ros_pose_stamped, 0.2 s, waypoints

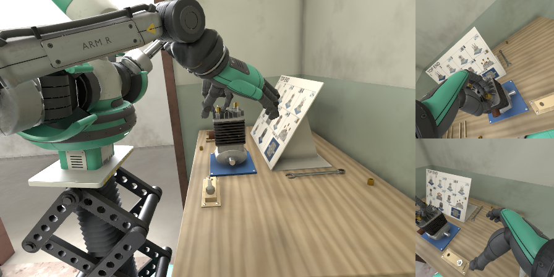R 420 -205 251, -8 57 -82, 99 15 0, 96, tips 15 -17 120, 21 111 121, 4 111 122, -13 112 119, -28 109 99. L 387 66 211, 0 0 -100, -100 -9 0, 20, tips 15 -29 124, 24 -64 125, 6 -64 125, -10 -40 66, -22 -39 60. Base. Camera 374 -680 347, -4 95 -30, 100 1 -9
right_pose: {position: {x: 0.4196, y: -0.2054, z: 0.2507}, orientation: {x: -0.623, y: -0.722, z: -0.198, w: 0.226}}
right_gripper: {position: 0.0960}
right_thumb: {thumb_x: 0.0153, thumb_y: -0.0173, thumb_z: 0.1202}
right_index: {index_x: 0.0209, index_y: 0.1109, index_z: 0.1212}
right_middle: {middle_x: 0.0039, middle_y: 0.1114, middle_z: 0.1224}
right_ring: {ring_x: -0.0131, ring_y: 0.1116, ring_z: 0.1188}
right_little: {little_x: -0.0278, little_y: 0.1092, little_z: 0.0987}
left_pose: {position: {x: 0.3873, y: 0.0661, z: 0.2114}, orientation: {x: 0.739, y: -0.674, z: 0.001, w: 0.002}}
left_gripper: {position: 0.0196}
left_thumb: {thumb_x: 0.0145, thumb_y: -0.0293, thumb_z: 0.1241}
left_index: {index_x: 0.0240, index_y: -0.0638, index_z: 0.1249}
left_middle: {middle_x: 0.0060, middle_y: -0.0640, middle_z: 0.1254}
left_ring: {ring_x: -0.0101, ring_y: -0.0403, ring_z: 0.0659}
left_little: {little_x: -0.0215, little_y: -0.0388, little_z: 0.0597}
base: {forward: 0.0000, left: 0.0000, turn_left: 0.000}

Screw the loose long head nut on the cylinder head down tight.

right_pose: {position: {x: 0.4195, y: -0.2059, z: 0.2504}, orientation: {x: -0.623, y: -0.722, z: -0.198, w: 0.226}}
right_thumb: {thumb_x: 0.0152, thumb_y: -0.0175, thumb_z: 0.1199}
right_index: {index_x: 0.0211, index_y: 0.1115, index_z: 0.1207}
right_middle: {middle_x: 0.0042, middle_y: 0.1108, middle_z: 0.1231}
right_little: {little_x: -0.0280, little_y: 0.1096, little_z: 0.0993}
left_pose: {position: {x: 0.3873, y: 0.0661, z: 0.2114}, orientation: {x: 0.961, y: -0.275, z: -0.003, w: -0.002}}
left_gripper: {position: 0.0112}
left_thumb: {thumb_x: 0.0145, thumb_y: -0.0333, thumb_z: 0.1241}
left_index: {index_x: 0.0240, index_y: -0.0608, index_z: 0.1249}
left_middle: {middle_x: 0.0060, middle_y: -0.0590, middle_z: 0.1254}
left_ring: {ring_x: -0.0101, ring_y: -0.0405, ring_z: 0.0649}
left_little: {little_x: -0.0213, little_y: -0.0387, little_z: 0.0597}
base: {forward: 0.0000, left: 0.0000, turn_left: 0.001}
